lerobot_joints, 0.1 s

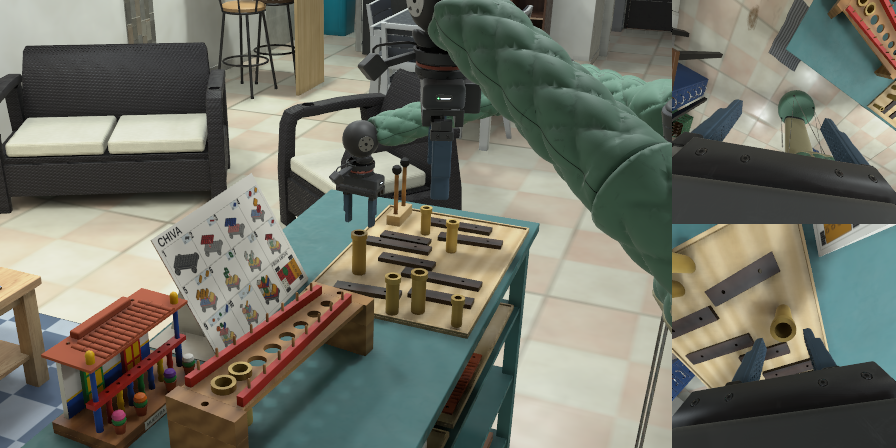R joints 77 75 -91 94 85 -77 -43, 722 -626 155, 0 -1 -100, 89 -45 0, 53. L joints 119 62 -85 117 -63 110 -120, 589 316 636, 0 0 -100, 0 -100 0, 110. Torso joints 790. Base. Camera 644 1303 1003, 6 -91 -41, -100 -7 0
{"right_j1.pos": 77.4, "right_j2.pos": 74.8, "right_j3.pos": -90.7, "right_j4.pos": 94.3, "right_j5.pos": 85.1, "right_j6.pos": -77.1, "right_j7.pos": -43.1, "right_grip.pos": 48, "left_j1.pos": 118.8, "left_j2.pos": 62.1, "left_j3.pos": -85.0, "left_j4.pos": 116.8, "left_j5.pos": -63.3, "left_j6.pos": 110.1, "left_j7.pos": -119.9, "left_grip.pos": 100, "t1.pos": 790.1, "forward.pos": 0.0, "left.pos": 0.0, "turn_left.pos": 0.0}

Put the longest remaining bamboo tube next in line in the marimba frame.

{"right_j1.pos": 77.4, "right_j2.pos": 74.6, "right_j3.pos": -90.7, "right_j4.pos": 94.3, "right_j5.pos": 85.1, "right_j6.pos": -77.2, "right_j7.pos": -42.8, "right_grip.pos": 48, "left_j1.pos": 118.8, "left_j2.pos": 62.1, "left_j3.pos": -85.0, "left_j4.pos": 116.8, "left_j5.pos": -63.3, "left_j6.pos": 110.1, "left_j7.pos": -119.9, "left_grip.pos": 100, "t1.pos": 790.1, "forward.pos": 0.0, "left.pos": 0.0, "turn_left.pos": 0.0}
